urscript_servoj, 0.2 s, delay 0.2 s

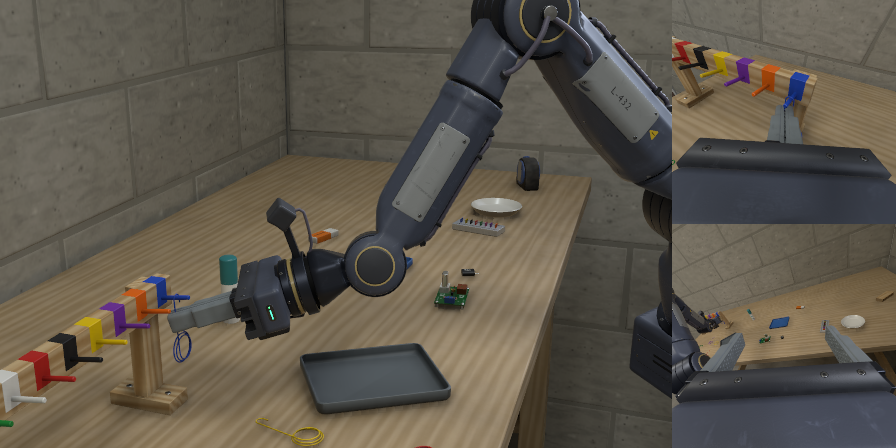R joints -6 -22 -8 133 65 53 88, 324 -84 338, 44 87 -21, 84 -48 -24, 110. L joints 80 26 -10 100 159 43 16, 136 825 114, 26 93 -27, 96 -27 0, 0. Torso joints 500. Camera -734 923 491, 91 -29 -30, -31 -95 -1
servoj([-0.1134, -0.3787, -0.1320, 2.3251, 1.1400, 0.9309, 1.5403]) # right
rq_move(0) # right
servoj([1.3900, 0.4608, -0.1802, 1.7483, 2.7827, 0.7467, 0.2731]) # left
rq_move(255) # left
set_torso([0.500])

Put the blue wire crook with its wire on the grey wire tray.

servoj([1.4267, 0.3942, -0.1940, 1.8572, 2.7257, 0.8048, 0.3004]) # left
